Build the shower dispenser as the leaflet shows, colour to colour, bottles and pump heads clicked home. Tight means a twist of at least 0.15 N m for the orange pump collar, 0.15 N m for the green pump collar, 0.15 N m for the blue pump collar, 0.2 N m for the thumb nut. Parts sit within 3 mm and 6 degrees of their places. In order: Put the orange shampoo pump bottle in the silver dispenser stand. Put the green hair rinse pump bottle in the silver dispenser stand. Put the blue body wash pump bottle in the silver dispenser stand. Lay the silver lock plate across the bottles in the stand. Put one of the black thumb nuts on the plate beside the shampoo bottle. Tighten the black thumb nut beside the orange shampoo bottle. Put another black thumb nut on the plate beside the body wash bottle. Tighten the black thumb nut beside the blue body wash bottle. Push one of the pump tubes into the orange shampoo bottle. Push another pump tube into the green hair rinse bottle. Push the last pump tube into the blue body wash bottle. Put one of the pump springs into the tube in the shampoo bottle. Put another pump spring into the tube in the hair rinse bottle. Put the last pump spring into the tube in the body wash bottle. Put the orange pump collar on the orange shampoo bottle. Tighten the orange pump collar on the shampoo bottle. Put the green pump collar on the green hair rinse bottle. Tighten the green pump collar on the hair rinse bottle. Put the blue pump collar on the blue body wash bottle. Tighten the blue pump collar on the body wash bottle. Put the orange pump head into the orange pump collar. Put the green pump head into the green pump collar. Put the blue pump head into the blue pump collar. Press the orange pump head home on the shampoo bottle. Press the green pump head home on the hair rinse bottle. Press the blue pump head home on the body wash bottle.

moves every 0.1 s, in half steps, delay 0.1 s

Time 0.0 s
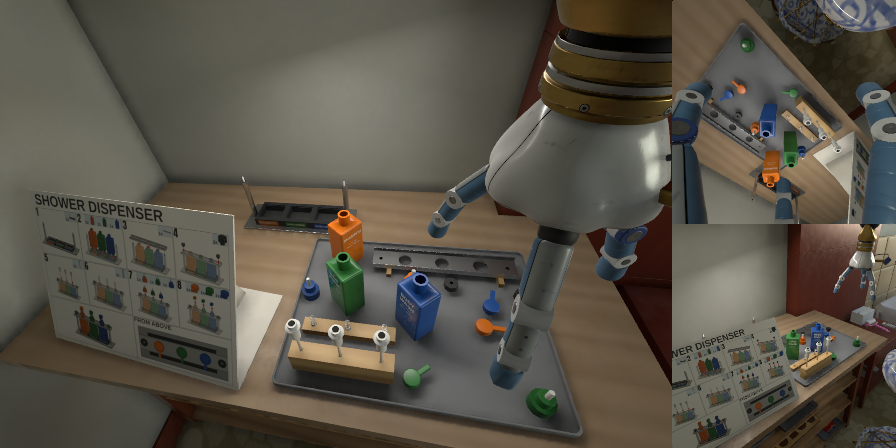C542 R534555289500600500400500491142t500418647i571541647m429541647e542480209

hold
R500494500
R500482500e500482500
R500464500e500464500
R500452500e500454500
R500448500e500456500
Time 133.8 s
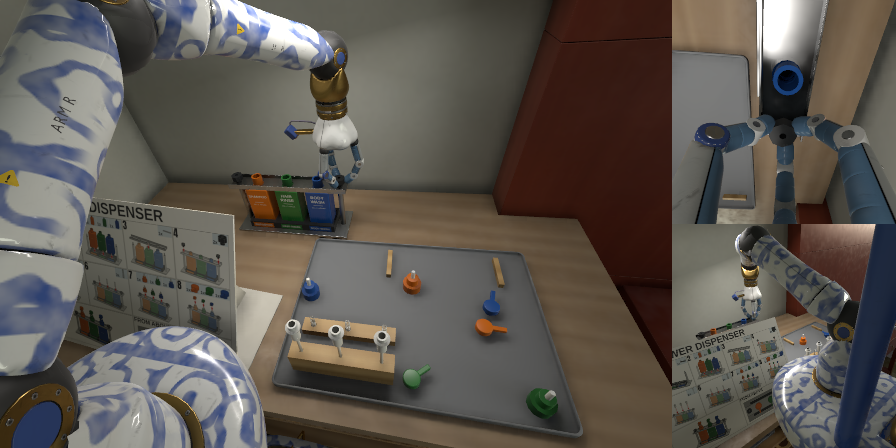C542 R493598394500600500567500574019t500481646i514509646m486510646e443509335

R497498499500616500500e478518508
R497498499500616500500
R497498499502618499500i480484486m520481484
R497496499502618499500e481518505
R496498500500616500500
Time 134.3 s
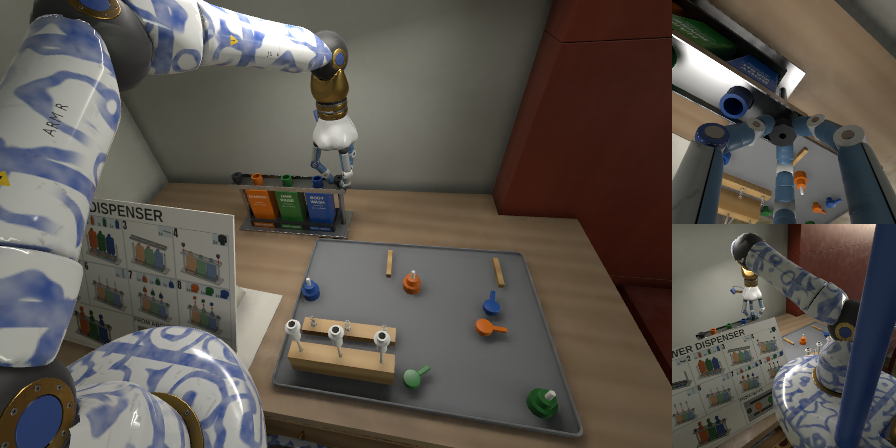C542 R493598394500600500599500488019t500481646i514509646m486509646e439513338

R496498501501616502500
R496498501503616501500e486518507
R496498501500616500500
R497496503500616500500
R497496503500616500500e489520504
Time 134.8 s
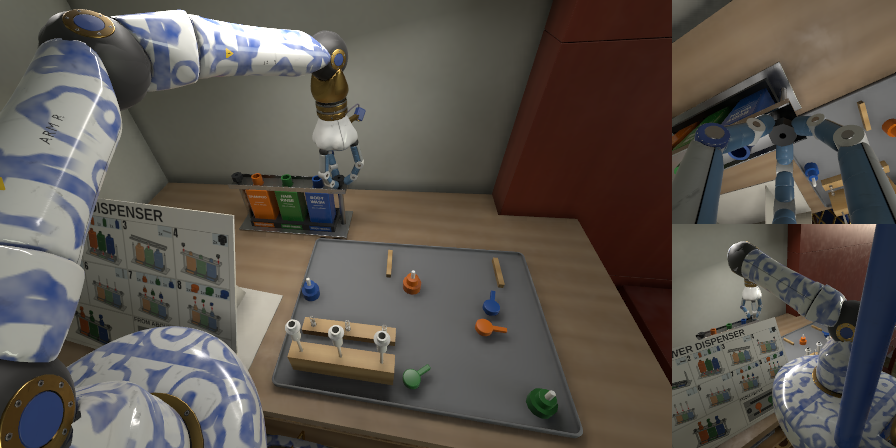C542 R493598393500600500529500404019t500481646i514509646m486509646e435519339

R496498501500614500500
R496498501500602500500
R498498501500584500500
R498496501500550500500
R498496501500520500500
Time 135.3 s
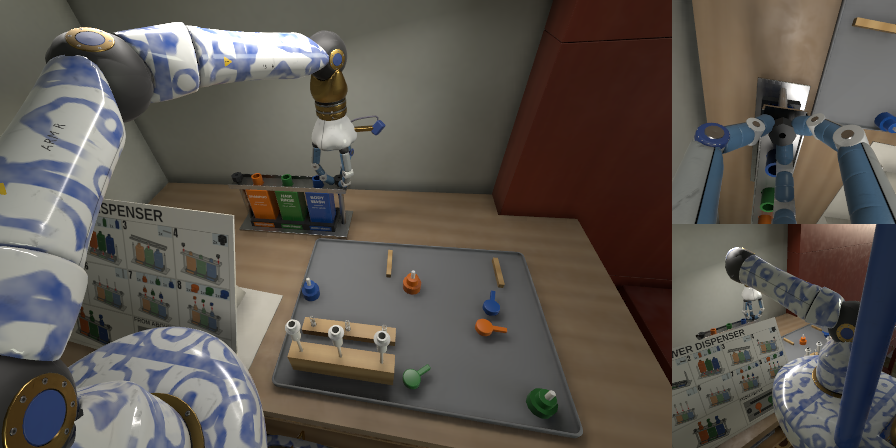C542 R493598393500600500448500415019t500481646i514509646m486509646e433523340

hold
Ri481484486m519481484
Rt500516492i485488490m516487489
Rt500506498i495496497m505495497
R498494501t500499500i500501500m499500500
R500492500t500499500i501501500m499501500
R500492500500492500500t500499500i501501500m498501500
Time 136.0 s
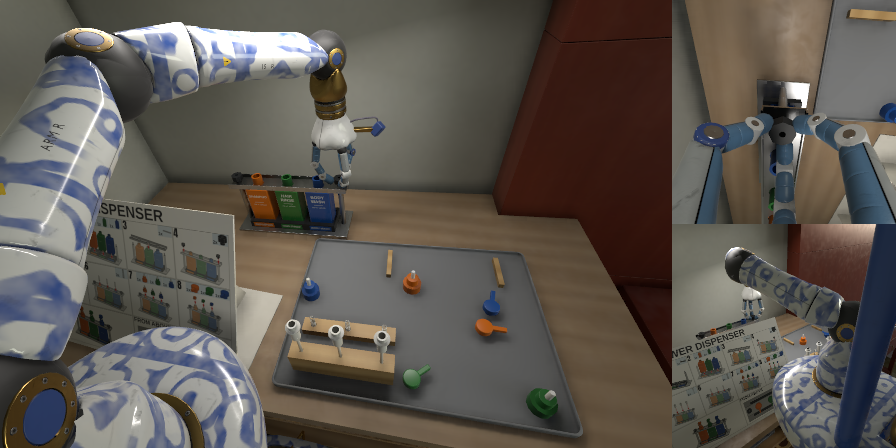C542 R493598394500600500440500420023t500479647i516510646m485510646e433523340

R500494500500466500500t500498499i501500499e500498500
R500496500500434500500t500495500i505503500m494503500
R500498500500408500500t500494500i507503500m494503500
R502498499500392500500t500497500i508503500e507484495
R502498499500384500500t500499500i504501500m497501500
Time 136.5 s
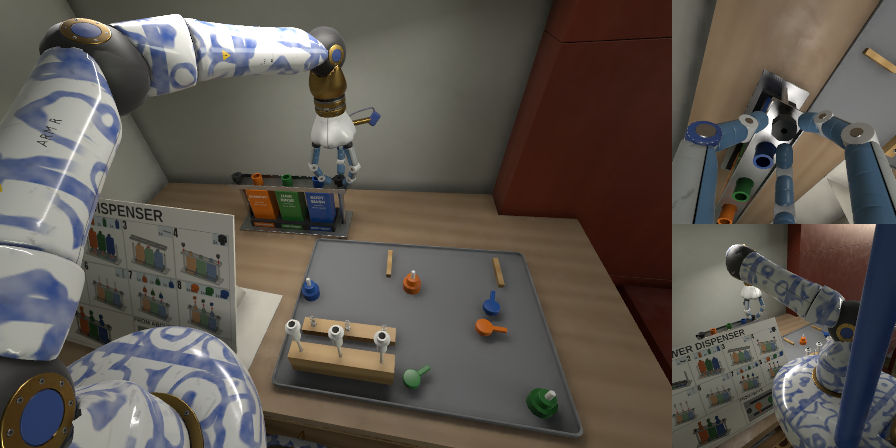C542 R493597394500600500488500401035t500473647i522513646m479513646e433520340

R499500498500384500500i501500500
R500500500500384500500e511482494
R502498499500382500500
R500498500500382500500
R499500498500384500500e511482494
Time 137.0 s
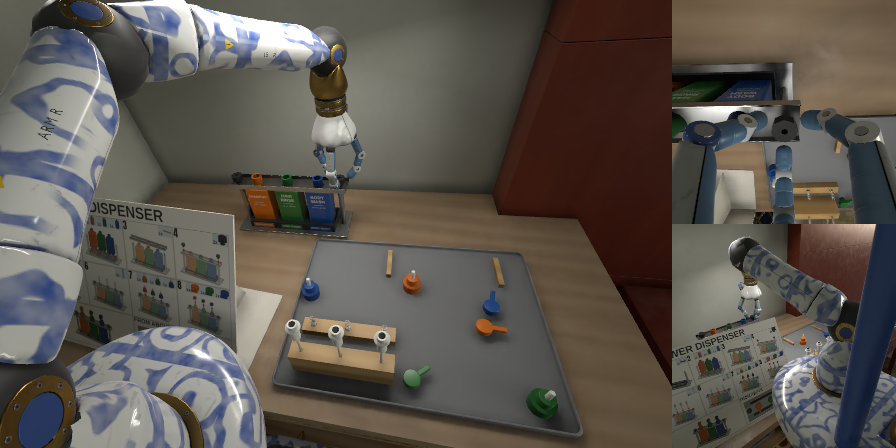C542 R493597394500600501581501441038t500473647i524513646m477513646e436516338

R500500500500384500500
R500500500500384500500
R503498501500384500500
R502498499499384498500e514486493
R500498500499384498500
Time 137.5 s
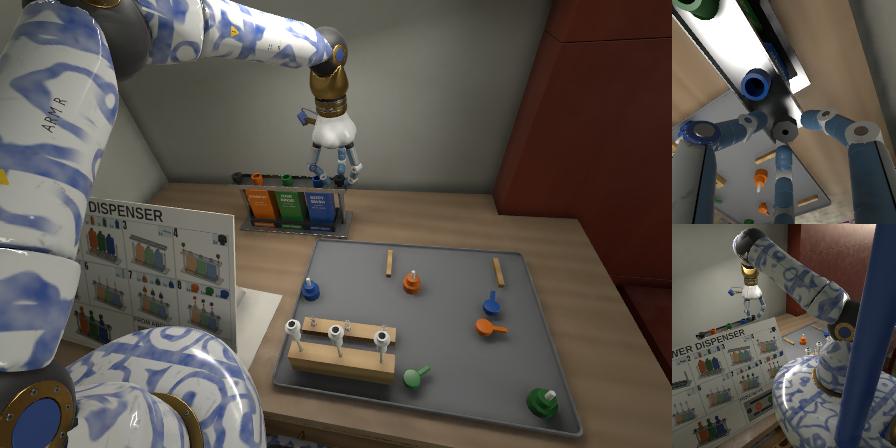C542 R493597394500600501591500541038t500473647i524513646m477513646e440510336

R499500498500384500500
R502500499500384500500
R500500500498382501500e519488495
R499498503498382501500
R500500500500384500500
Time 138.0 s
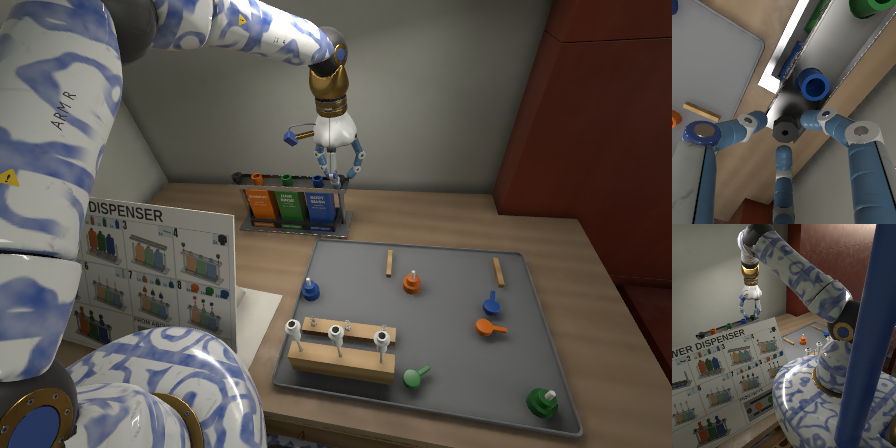C542 R493597394500600501519499598038t500473647i524513646m477513646e445506334

R502500499500384500500
R500498500500384500500e520488490
R498500501500384500500
R497500499500384500500
R501500497500384500500
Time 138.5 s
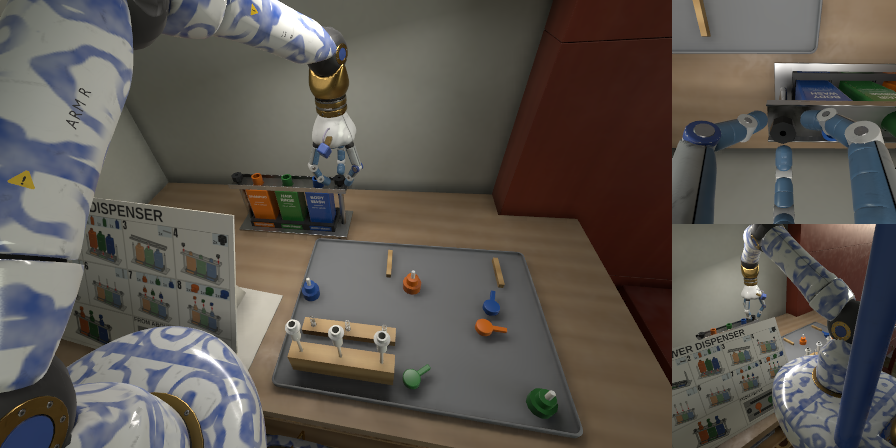C542 R493597394499600501417499556038t500473647i524513646m477513646e451503332

R501500497500384500500
R500500500500384500500e520492490
R500498500500386500500
R498500501500398500500
R500500500500416500500
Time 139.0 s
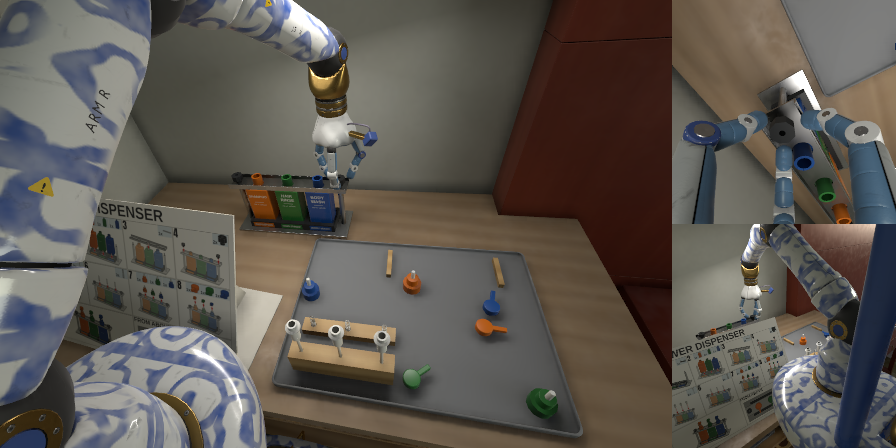C542 R493597394499600500410500456038t500473647i524513646m477513646e458500329

R500500500500450500500
R500498500502482499500
hold
R499500498500500500500
R500500500
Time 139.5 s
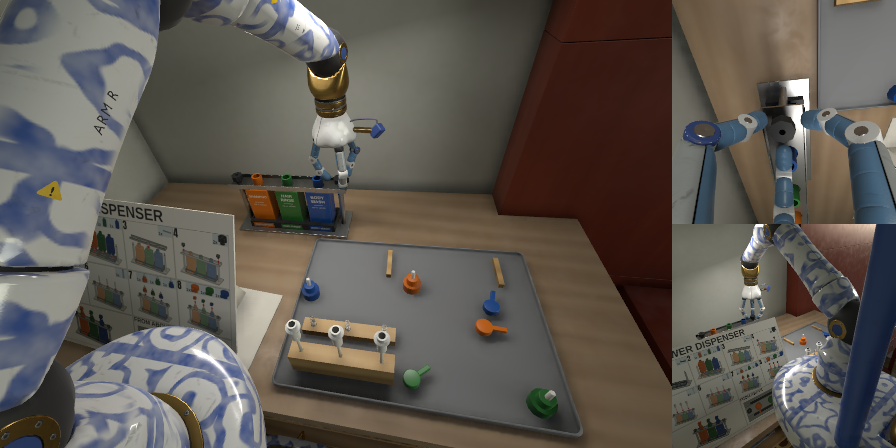C542 R493597394500600501427500431038t500473647i524513646m477513646e460499327

hold
Rt500503500i498499500m502499500
R502502499t500505500i496498500m503498500
R502504499t500505500m503498500
R500504500t500505500i496498500m504498500
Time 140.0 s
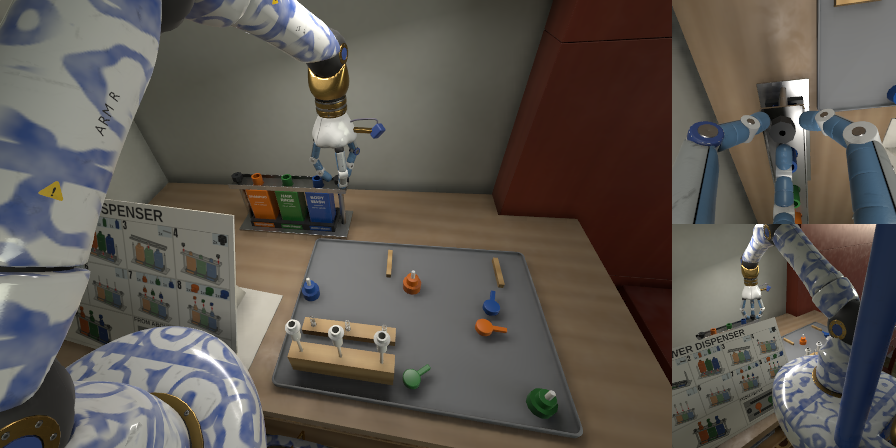C542 R493597394500600500427500431034t500476647i522513646m478512646e461500328

R500504500t500505500i496498500
Rt500500499i496498500m504498500
R499502498500506500500t500499499i496498500m504498500
R499502498500534500500t500499500i496498500m499500500
R500500500500566500500t500499500i496498500e479506508
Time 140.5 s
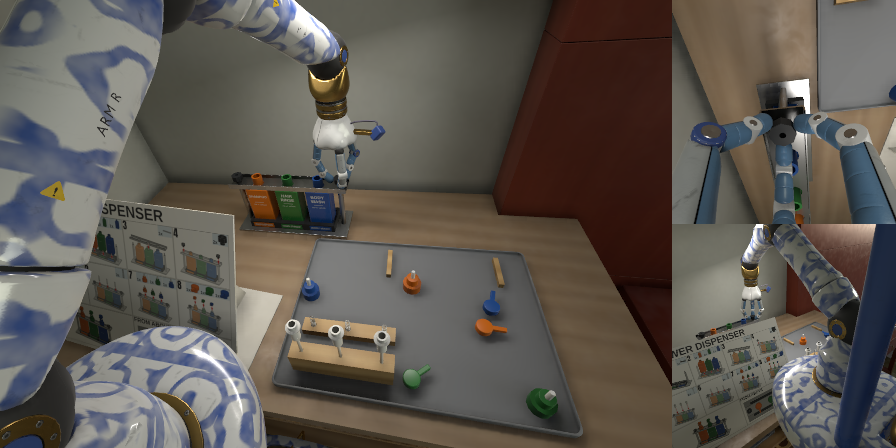C542 R493598394500600500425500434025t500478646i516509646m483510647e461500328

R500500500500592500500i496498500
R498500501500608500500t500507498i491496496m510494496
R498500501500616500500t500515494i482491489m520489490
R499500503500616500500t500519490i475488482m526485483
R501500502500616500500t500517491i475489483m525485484e470512511
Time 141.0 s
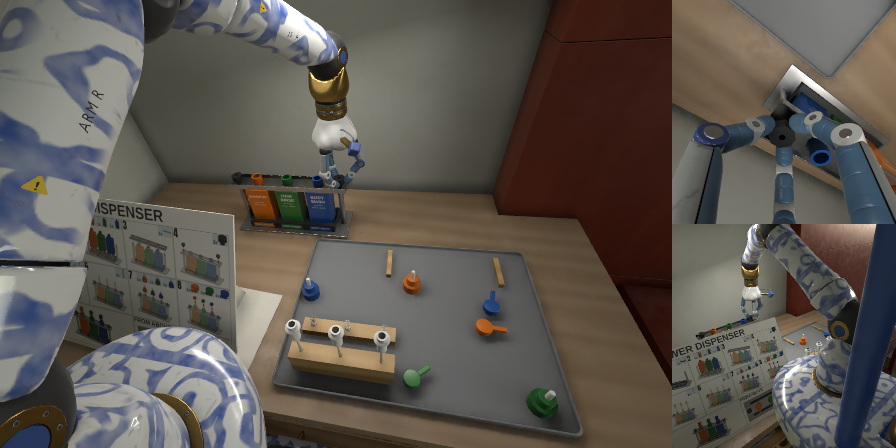C542 R493598393500600500402500518020t500482645i515505646m484510646e455501330

R501498502500616500500i475490484
R501498502500616500500
R502498499500618500500
R502498499500618500500i475491485e474516510
R502498499500616500500
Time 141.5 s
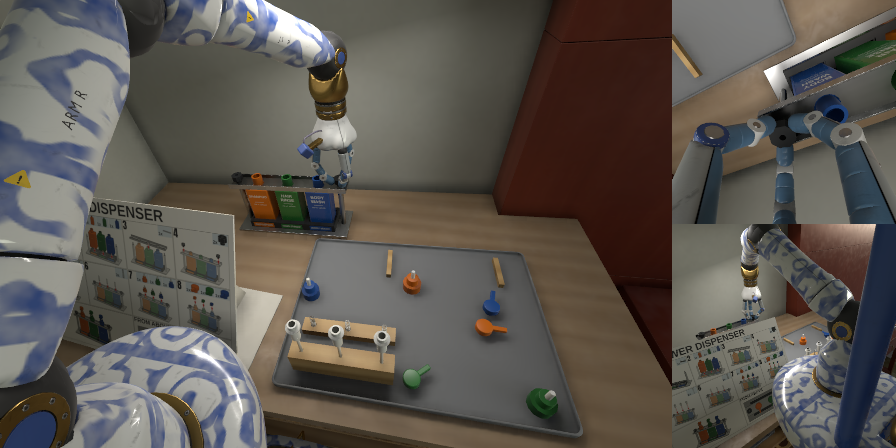C542 R493598394500600500458500591019t500482645i515505646m484510646e449504333

R504498499500616500500
R503498497500616500500
R503498497500618500500i474492484m523484484e475516507
R501498497500618500500
R500498496500618500500
